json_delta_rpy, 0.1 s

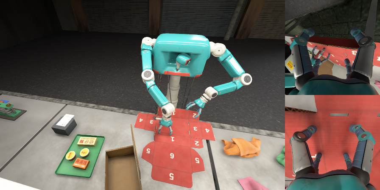R 499 -37 794, 0 0 -100, -73 69 0, 101, tips 0 -57 123, 59 0 123, 0 57 123, -56 0 123. L 319 158 852, 29 -53 -80, -39 69 -60, 112, tips 0 63 123, 62 0 123, 0 -62 123, -63 0 123. Base. Camera 1132 -62 1619, -76 -18 -62, -23 97 -1

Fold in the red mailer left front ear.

{"right": {"grip": 0.78, "index": {"index_x": -1.5, "index_y": 0.0, "index_z": 0.2}}, "left": {"position": {"x": 0.6, "y": 0.2, "z": 0.7}, "rotation": {"roll": 0.0, "pitch": -0.1, "yaw": -0.5}}}
